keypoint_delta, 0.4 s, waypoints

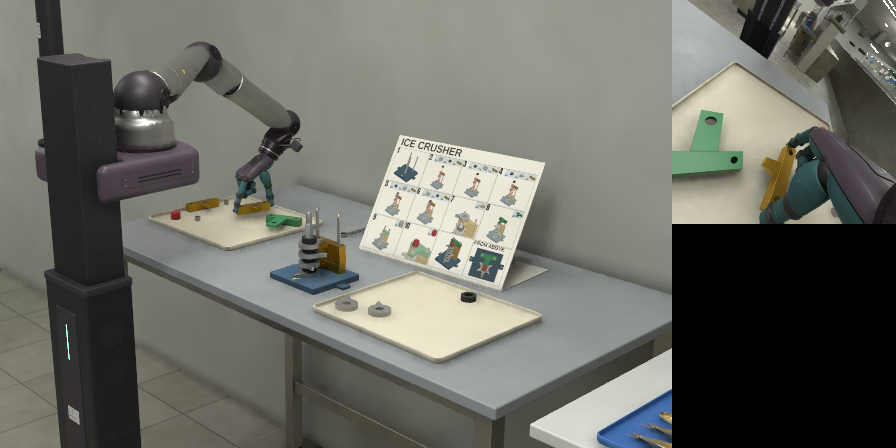R -222 775 2657, 0 100 0, -84 0 -54, 63, tips 15 -6 125, 15 101 125, 7 44 63, -10 41 57, -22 42 51. Base. Camera 813, 0 30 95, 100 0 0

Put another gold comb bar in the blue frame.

R544458404494500476505500522t501532502i502468503m500501499r499501499l500500500 B500500500
